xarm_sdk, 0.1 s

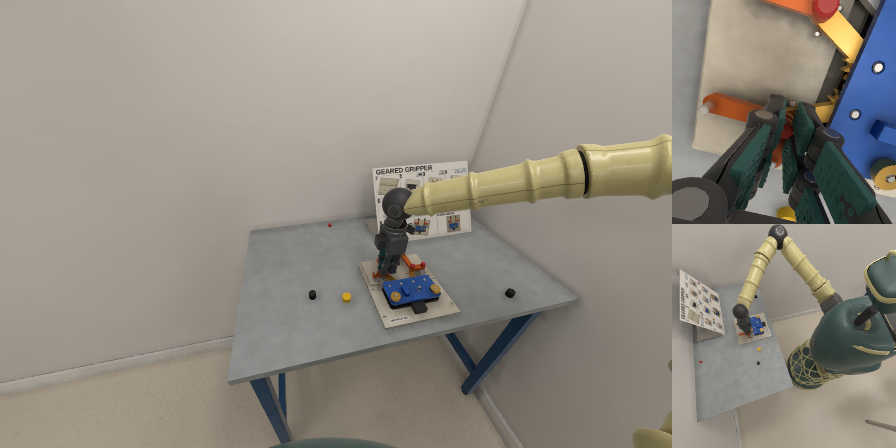R 654 -141 58, 0 0 -100, -97 -25 0, 10. Base. Camera 137 3 576, 82 3 -57, 4 -100 0
arm.set_servo_cartesian([654.2, -141.1, 58.4, -179.8, 0.1, -75.3])
arm.set_gripper_position(75)
base.move(0.0, 0.0, 0.0)

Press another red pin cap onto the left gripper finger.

arm.set_servo_cartesian([654.3, -141.5, 56.1, -179.9, 0.1, -75.3])
arm.set_gripper_position(0)
base.move(0.1, 0.0, 0.0)
